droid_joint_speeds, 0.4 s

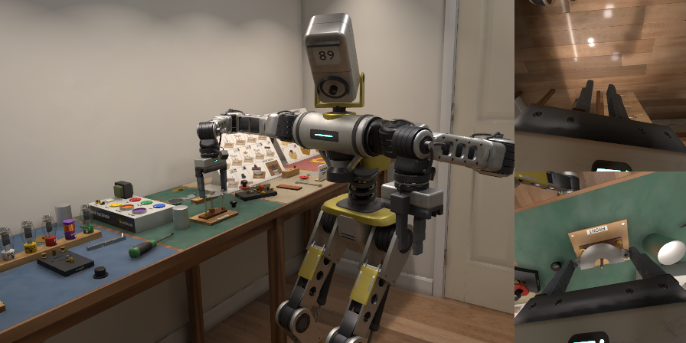R joints 106 85 -104 128 -86 90 -61, 316 -329 100, -1 4 -100, 97 24 0, 100. L joints 73 83 -60 93 89 -104 7, 384 486 147, -1 0 -100, 6 100 0, 26. Torso joints 343. Base. Camera 1155 981 501, -61 -77 -21, -78 63 -4

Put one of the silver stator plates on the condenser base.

[-0.02, 0.00, -0.01, 0.00, -0.02, -0.03, 0.00, 0.18, 0.00, 0.00, 0.00, 0.00, 0.00, 0.00, 0.00, 0.77, 0.000, 0.000, 0.000, 0.000]
